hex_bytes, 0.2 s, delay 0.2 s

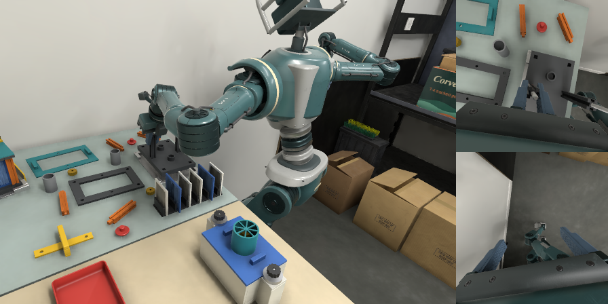R 471 396 1447, 0 100 0, 89 0 -46, 110. L -207 501 918, -26 91 33, 80 1 60, 18. Base. Camera 613, 5 49 87, 99 -11 0

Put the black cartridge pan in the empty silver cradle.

8008008008008008000007D08158677EF7FC7F8FFF800800800
